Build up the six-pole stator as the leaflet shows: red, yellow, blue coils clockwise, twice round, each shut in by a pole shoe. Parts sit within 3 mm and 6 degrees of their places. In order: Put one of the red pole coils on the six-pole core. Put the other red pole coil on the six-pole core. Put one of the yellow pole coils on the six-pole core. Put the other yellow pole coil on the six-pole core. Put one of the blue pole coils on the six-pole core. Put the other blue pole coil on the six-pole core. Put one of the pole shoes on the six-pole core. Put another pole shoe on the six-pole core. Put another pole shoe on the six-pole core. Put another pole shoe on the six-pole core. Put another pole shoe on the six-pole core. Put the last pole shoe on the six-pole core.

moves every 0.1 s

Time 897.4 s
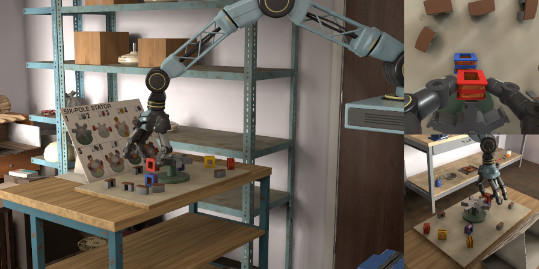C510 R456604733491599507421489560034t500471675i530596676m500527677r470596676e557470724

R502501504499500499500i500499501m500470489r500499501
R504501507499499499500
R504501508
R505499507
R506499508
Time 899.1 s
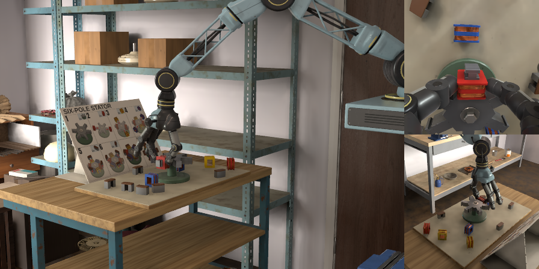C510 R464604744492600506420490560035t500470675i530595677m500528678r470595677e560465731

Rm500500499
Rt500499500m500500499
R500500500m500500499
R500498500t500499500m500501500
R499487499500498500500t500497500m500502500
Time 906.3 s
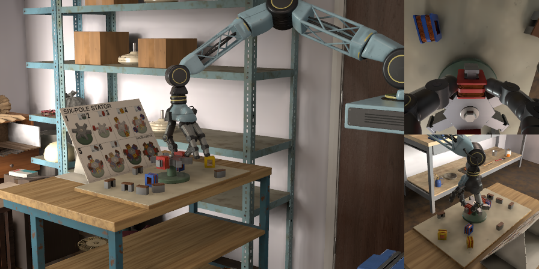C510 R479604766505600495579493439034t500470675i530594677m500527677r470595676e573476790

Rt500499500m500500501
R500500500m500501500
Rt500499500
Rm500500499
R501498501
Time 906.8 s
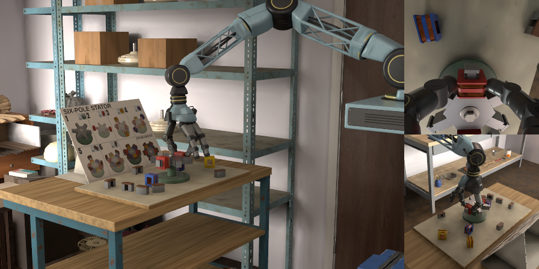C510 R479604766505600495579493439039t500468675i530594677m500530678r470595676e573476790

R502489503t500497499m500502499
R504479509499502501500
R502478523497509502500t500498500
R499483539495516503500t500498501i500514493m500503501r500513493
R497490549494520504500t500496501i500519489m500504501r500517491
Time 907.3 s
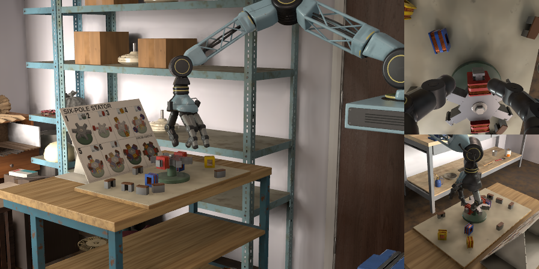C510 R480595775501600491571493430044t500465675i530598675m500532677r470598675e579471795

R497495551494522505500i500522486m500504501r500516490
R496502551495523506500i500515489r500515489
R496510550495523506500t500498500i500511491r500513490
R497521545496520506500r500510492
R498528539497517506500i500504497
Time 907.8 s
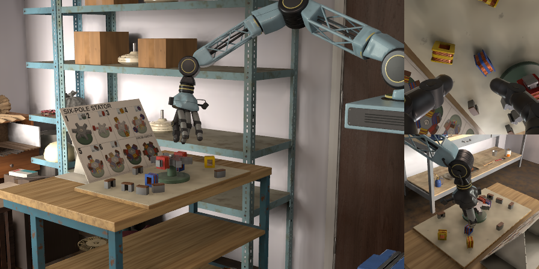C510 R477598802486598484538490408051t500462676i530622659m500536678r470622659e588475808

R498527529498513505500i500502498
R499521519499509503500r500501499
R499511509500505502500
hold
Ri500503497
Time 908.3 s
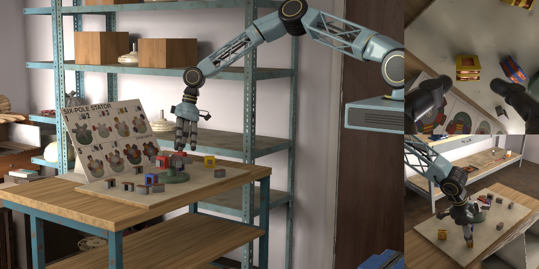C510 R476607811479596484524489403051t500462676i530620661m500536678r470624657e589481813

R501500500i500503497
Ri500503497
Ri500506494
R500505500
R500516502500499500500
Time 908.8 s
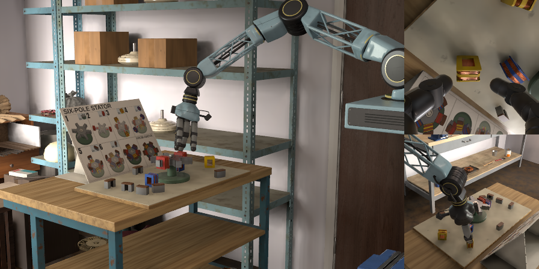C510 R476608811479596484524490403051t500462676i530618663m500536678r470624657e589481813

R501522503t500503500m500497500
R501520502t500506500m500494500
R500513500t500510500m500490500
Rt500502500i500506495m500496500
Rt500508498i500503497m500487496r500495504
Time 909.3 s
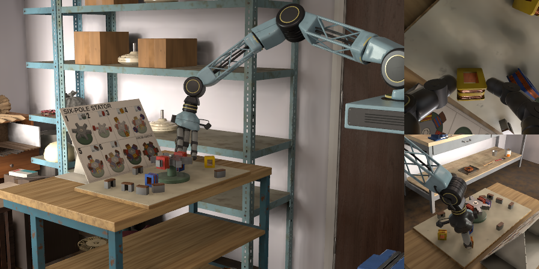C510 R476617812479596484525489404038t500468676i530619662m500529678r470624657e587487814

Rt500514496i500499501m500477492r500493506
Rt500520494i500493506m500471489r500492506
Ri500492506m500473490r500492506
Rt500522493i500492506m500471489r500492506
R500492500i500492505r500492505
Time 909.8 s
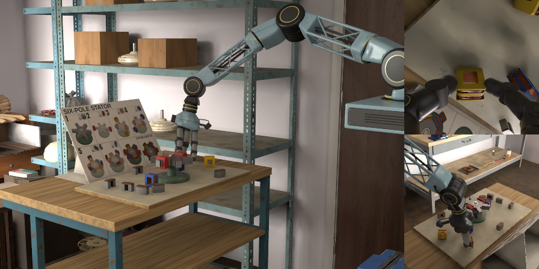C510 R476617812479596484525490404034t500469675i530613666m500526677r470613666e587487814

R500479500t500521493i500492505r500492505
R500463500i500492505r500492505
R501450500i500492505r500492505
R503446494r500492504
R507450481500503500500r500492504
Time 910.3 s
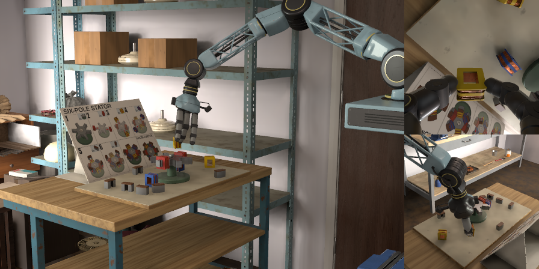C510 R477596811478596484525490404034t500470675i530601674m500527677r470601673e592474812

R512463466500506500500
R517481453500507499500e508463479
R519494446500508499500
R520499444499509499500
R521499444499509500500
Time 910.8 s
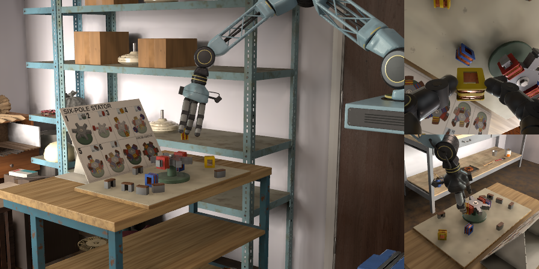C510 R486586786477596488510490401034t500470675i530600674m500527677r470595676e596453799

R521499445500509500500
R520500445500509499500
R520500444499508499500
R518511452500507499500
R514529466500506500500
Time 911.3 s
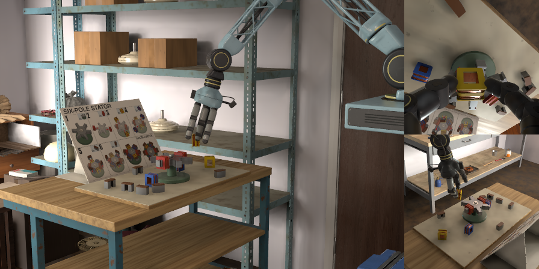C510 R497588757475596492494490401034t500470675i530600674m500527677r470595676e593439776

R507540479
R503538492
R502524499500500499500
R501510501
R500501501
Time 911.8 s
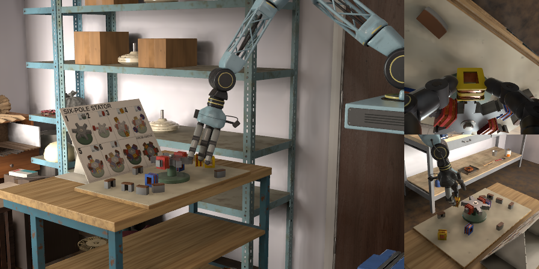C510 R499604752475597492491490401034t500470675i530600674m500527677r470595676e584445771

hold
hold
R497500498501501502500
R495501498501502503500
R494500498
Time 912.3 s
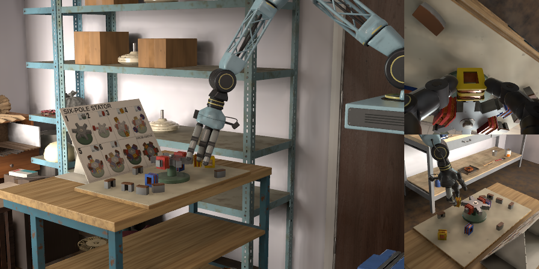C510 R498604751473596494490490401034t500470675i530600675m500527677r470595676e583445769

R493500501
R490500502
R488499501
R486499501
R484499502
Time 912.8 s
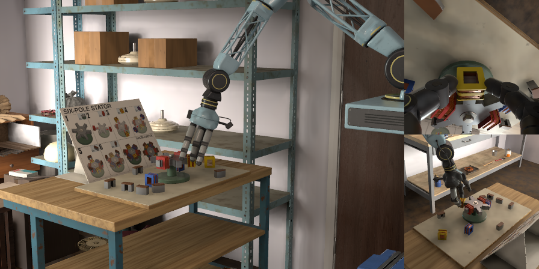C510 R491604752473596494489491401034t500470675i530600675m500527677r470595676e581447769

R483499502
R486499502
R492499501
hold
hold
hold
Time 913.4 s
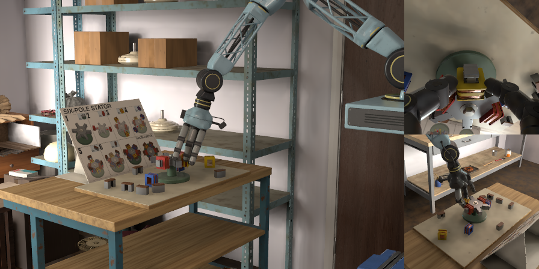C510 R486604753473596494489491401034t500470675i530600675m500527677r470595676e579450770

Rt500511497m500485496
Rt500501500m500499500
Rt500499500m500501500
hold
Rt500500499
Rt500500499m500500499
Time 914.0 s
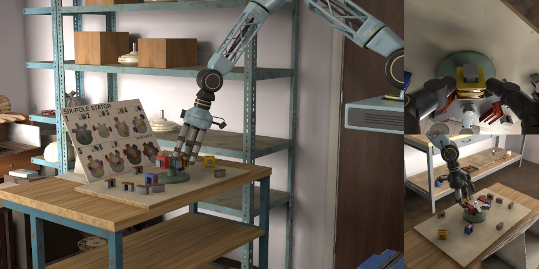C510 R486604753473596494489491401038t500467676i530600675m500529678r470595676e579450770

R503493500500501500500t500498500m500502500
R507481501500503500500t500498500
R509478504500512499500t500498500m500502500
R508486509500525498500t500499500i500508495m500502500r500510495
R505494512500535497500t500498500i500514491m500503500r500519490
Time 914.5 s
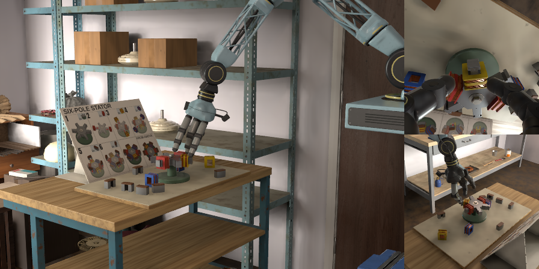C510 R489597755473596499470490405043t500465675i530602674m500531678r470598675e583443763

R505496514500540497500t500496500i500514491m500505500r500519488
R506495517500543497500i500514490r500514490
R506496518499545497500i500511491
R505497518499546497500i500508493
R505498519499547498500
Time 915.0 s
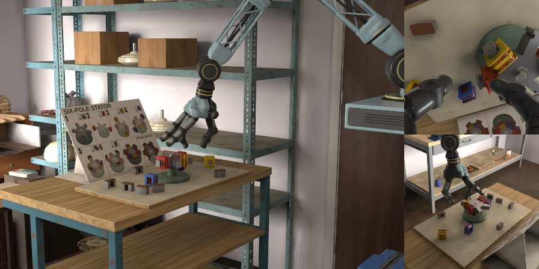C510 R492595764484598514410492457051t500462675i530621661m500536678r470615665e579441742

R505498519498547498500i500505496r500506495
R506499519498547498500r500504496
R506499519498547499500i500503497r500505496
R506500519498547500500r500505496
R505499519497547500500
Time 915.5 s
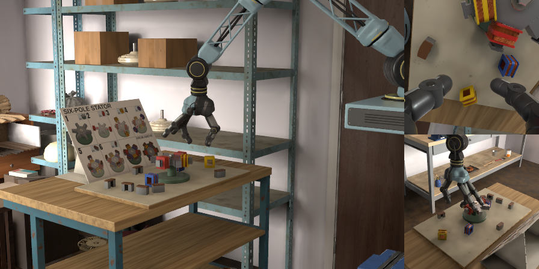C510 R496594774501599517411493545051t500462675i530624657m500536678r470619662e573446734

R506500520497546501500r500505496
R506500520498546502500r500504496
R506501520498546502500
R507503520498546502500r500504496
R507504521499546502500r500503497
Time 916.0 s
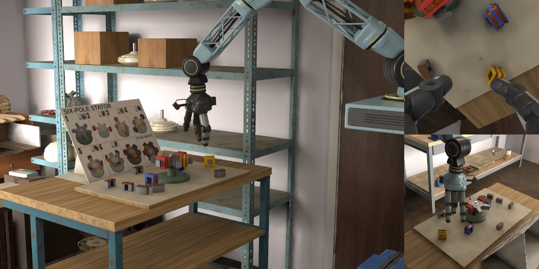C510 R499595785509599507480495598051t500462675i530625657m500536678r470621661e569452735

R507505520499546503500
R507508519500546503500
R508510520500546503500r500503497
R508512519501546503500
R507513520501546503500r500503497
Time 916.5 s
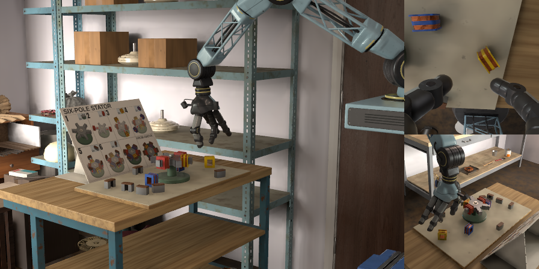C510 R503599795506600499564497577051t500462675i530625657m500536678r470619662e565457736

R507514519502546503500r500503497e490515495
R507514519503545502500r500506494e489516492
R506512515502538502500e491514494
R505509512502529502500e494511496
R503505507501516501500
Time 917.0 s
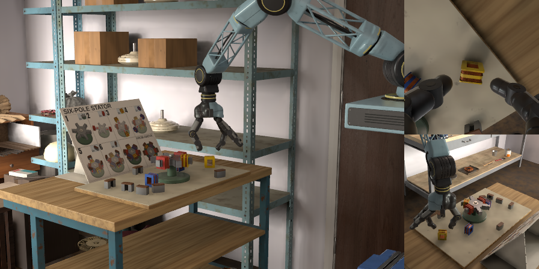C510 R506606804502600500599498511051t500462675i530625657m500536678r470619662e560465734

R501501502501505500500
hold
hold
R500511499500499500500
R500521499t500501500m500499500
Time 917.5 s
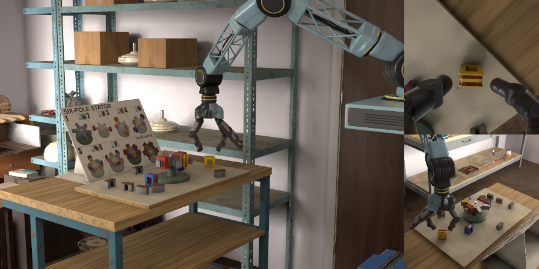C510 R506608805502600500600498507051t500462675i530625657m500536678r470619662e559466733

R500523500500499500500t500504500m500496500
R500518500t500508500m500492500
R500510499t500506501m500495501
Rt500505499i500498502m500493498r500505496
Rt500500501i500500501m500500501r500506495
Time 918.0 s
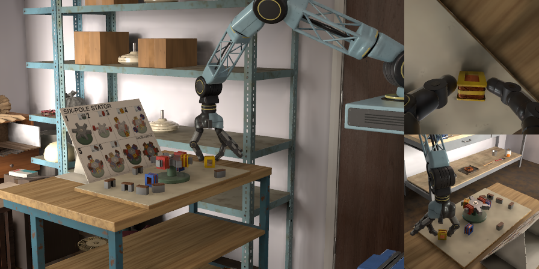C510 R506616804502600500600498508039t500468676i530624657m500530678r470619662e557471735

Rt500501500m500499500
Rt500509498i500498502m500488497r500501499
Rt500517495i500495505m500475491r500496504
R501498500t500521493i500492507m500469488r500491507
R501487500i500492507r500491507
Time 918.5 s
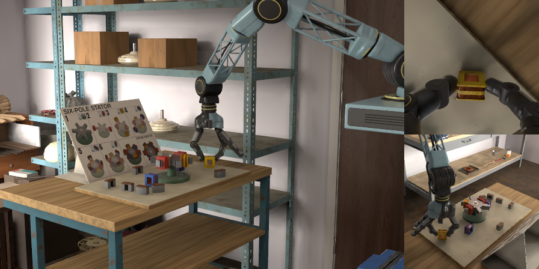C510 R506616804502600500600498508034t500470675i530619662m500527677r470619662e557471735

R500473500t500521493i500492506m500469488r500492506
R500459500i500493505m500470488r500497502
R499451500t500520493i500496503r500499501
R497447498500498500500
R491451493500494499500i500501499m500471489
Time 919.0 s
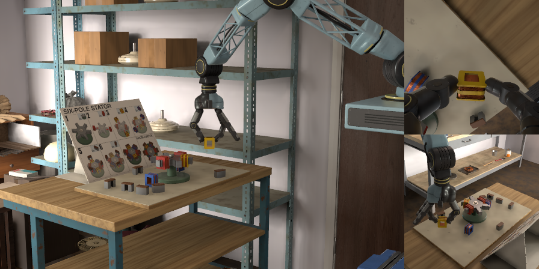C510 R506597804501600500600499508034t500470675i530608671m500527677r470607671e564458731

R477468483500485499500e505491489
R463487473500476499500e496504490
R455498467500472499500t500519494i500496502r500499500e492511492
R455500466499472500500e491514494
R456500467499472501500i500495503r500498501e491515496
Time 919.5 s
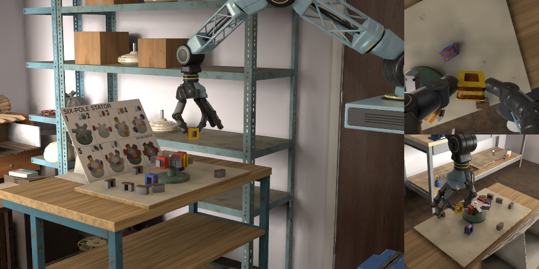C510 R487586790502600501587498549034t500470675i530605672m500527677r470607671e563459726

R456500468500472501500i500495503r500495503e491515498
R456500467500472500500e490517499
R457500467500472500500e489520499
R457500468499473501500e489523500
R456500468499473501500e489525502
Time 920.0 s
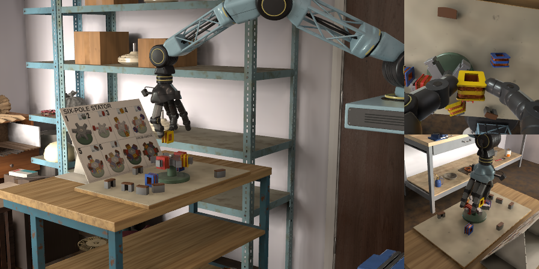C510 R463586772502600502550497587034t500470675i530600674m500527677r470602673e557470725

R456501467499472501500e487529503
R459506469500474501500
R471523478500482501500
R484539488499490501500
R494540496499496501500
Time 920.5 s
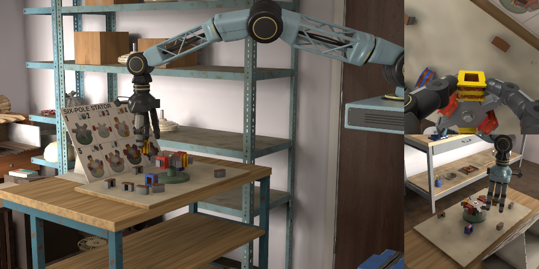C510 R445595758501600502512498599034t500470675i530600674m500527677r470602673e550489726

R499530499
R502516500
R501505501
hold
hold
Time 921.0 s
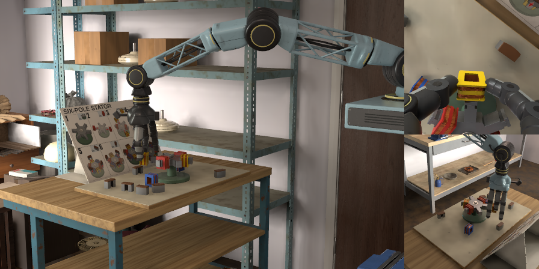C510 R444603758500600502512498599034t500470675i530600674m500527677r470602673e549494727

R504500501500500499500
R506501501500500498500
R508500500
R509499499
R510498499
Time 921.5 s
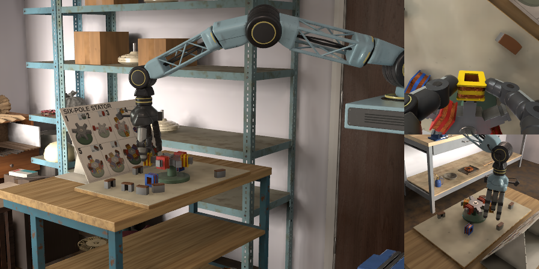C510 R448604758502600502512498599034t500470675i530600674m500527677r470602673e549491726

R511499499
R515500498
R518499498
R517499498
R514499499
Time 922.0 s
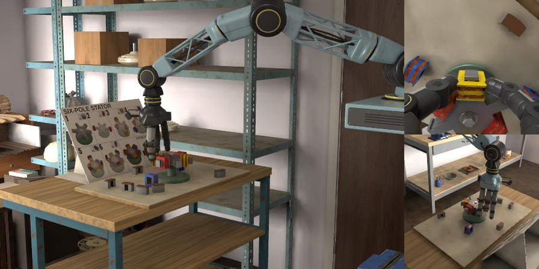C510 R456604757502600502512498599034t500470675i530600674m500527677r470602673e552482723

R508499500
R503498500
Rm500472490r500498501
hold
R501500500t500514496m500479493r500499500
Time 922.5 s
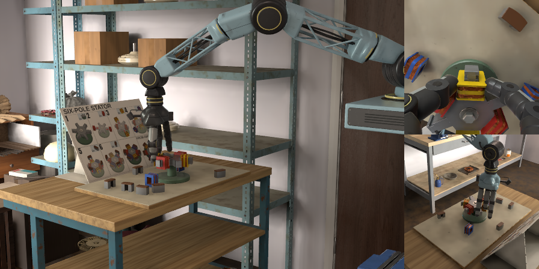C510 R457604756502600502512498599034t500470675i530600674m500527678r470601674e553480722

Rt500505499m500493498r500501500
Rt500499500m500500499r500502499
Rm500501500
Rt500499500
Rt500499500m500501500
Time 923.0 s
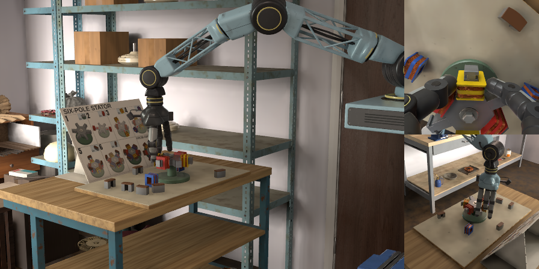C510 R457604757502600502512498599038t500468676i530600674m500529678r470602673e553481722

R500498500t500499500
R497488501t500497500m500502500
R496477504500500499500t500497500
R502470515498504496500
R511471527496509493500i500510494m500501500r500509494
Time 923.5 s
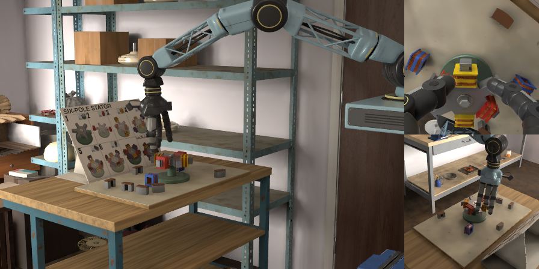C510 R458594761506600500516499599043t500465676i530601674m500531678r470603673e554479724

R519482539494513489500t500496500i500514491m500505500r500514491
R524494545492515487500i500514491r500515490
R525505547491516487500i500512491r500512490
R525511546490516488500i500510492m500502500
R522525537492514490500i500505496r500505496
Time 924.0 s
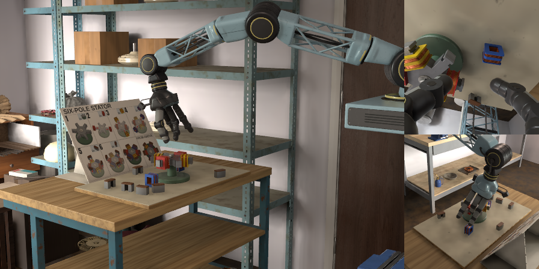C510 R470593784524595482544506590051t500462676i530620662m500536678r470618663e552488746

R516538527494510493500i500505496
R510538516496506496500i500504496e495535521
R506529510497503498500r500505496e497527512
R503515504i500503497
Ri500503497
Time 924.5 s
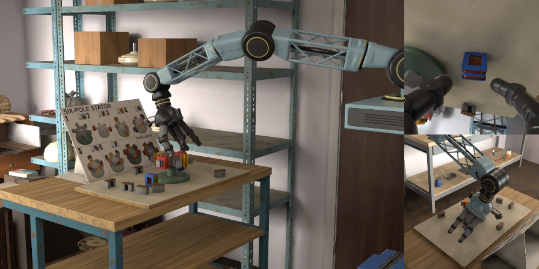C510 R474608790528592474551508586051t500462676i530621660m500536678r470624658e550503757

R500499500500501500500
hold
R500500501500500500500i500503497
R500501500
R500510501500499500500
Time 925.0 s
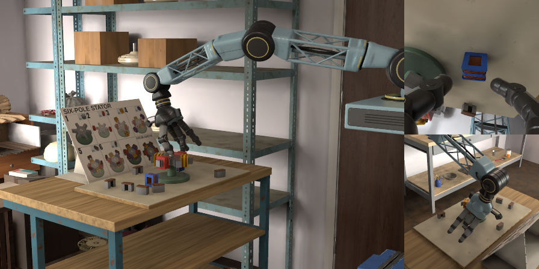C510 R474608790528592474551508585051t500462676i530619662m500536678r470625657e550504757

R500519501t500502500i500505495m500499500
R500522501t500505500m500495500
R500518500t500509500m500492500
R500509500t500505500m500495500
Rt500505500m500495500
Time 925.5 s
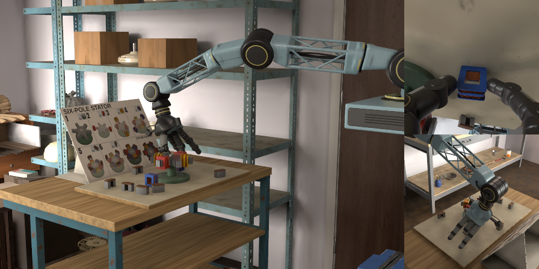C510 R474617790529592474551508586039t500468676i530619662m500530678r470625657e549510758

Rt500501500m500499500
Rt500508498i500504497m500488497r500497502
Rt500516495i500500499m500476492r500493506
Rt500521492i500495504m500469487r500493506
R500498500t500520493i500492506m500470488r500492506
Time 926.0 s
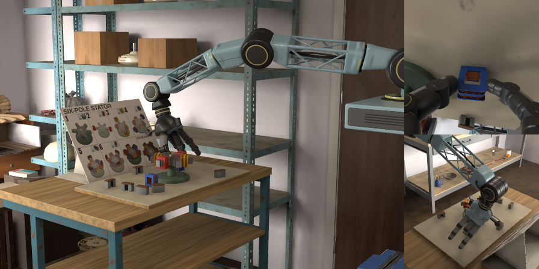C510 R474617790529592474551508586034t500471675i530619662m500528678r470619662e549510758

R500490500t500520493i500492506m500469488r500492506
R498480499500503500500t500520493i500492506r500492506
R491471494500513500500i500492505r500492505
R483470488500524500500i500492505r500492505
R478480484500532500500i500495503r500492505
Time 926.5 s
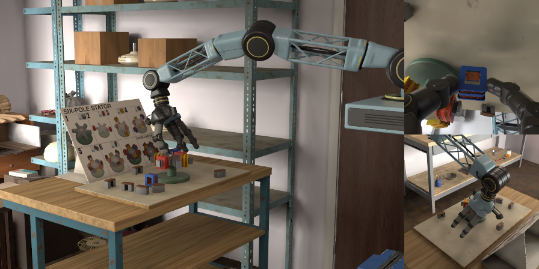C510 R470606788523592470566508574034t500471675i530606671m500528678r470606670e550503758

R476492483500535500500i500495503r500492504
R480498486499530500500
R486499491499521501500
R493499496500511501500r500496502
hold
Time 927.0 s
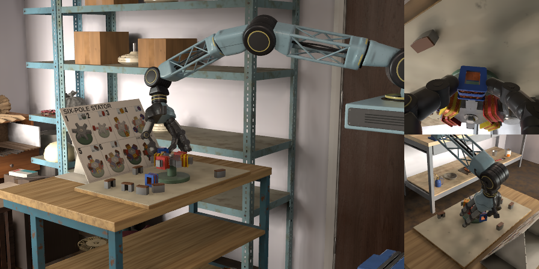C510 R460604781507592462593508537034t500471675i530601674m500528678r470597675e551499756

hold
hold
R502501497500500499500
R504501494500500498500
R504501492500499498500
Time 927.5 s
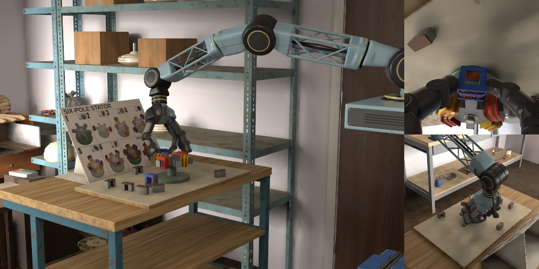C510 R461605780508592462593507537034t500471675i530601674m500528678r470595676e551498755

R504499492
R504499491
R505499490
R506499487
R507499485e500488484
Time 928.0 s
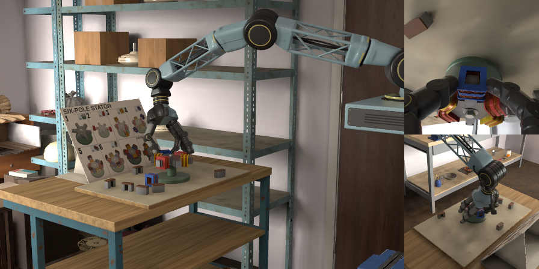C510 R464605773509592462593506537034t500471675i530601674m500528678r470595676e551494751

R507499485
R506499487
R504499493
hold
R501500500500500499500
